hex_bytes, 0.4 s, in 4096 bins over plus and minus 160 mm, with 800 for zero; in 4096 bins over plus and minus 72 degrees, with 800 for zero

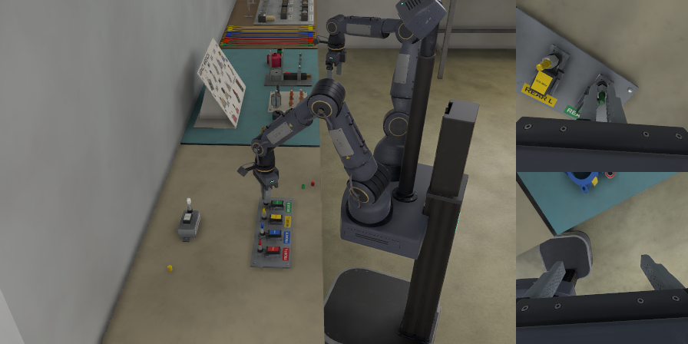R 290 931 2037, 0 100 0, 43 0 90, 110. L -6 1129 1482, 0 100 0, -40 0 92, 12. Base. Camera 1177, -2 57 82, 100 3 0

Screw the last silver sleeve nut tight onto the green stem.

8008008008008008000007FA7FE8028027FEB49EFA800800800
